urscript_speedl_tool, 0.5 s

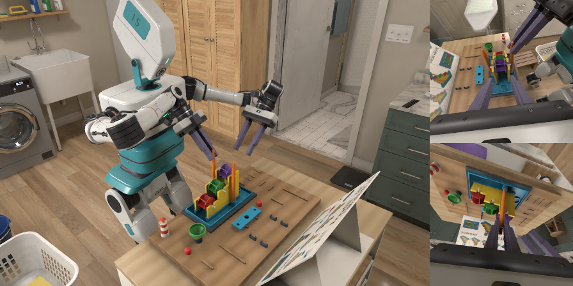R -28 618 961, 54 77 -35, 55 -1 84, 13. L 87 624 1008, -48 71 -51, -73 0 68, 48. Camera 832, -2 51 86, 100 3 0

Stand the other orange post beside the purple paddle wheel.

speedl(in_tool([0.012, -0.001, 0.014, 0.00, 0.00, 0.00]), a=5) # right
rq_move(255) # right
speedl(in_tool([0.000, 0.000, 0.000, 0.00, 0.00, 0.00]), a=5) # left
rq_move(159) # left
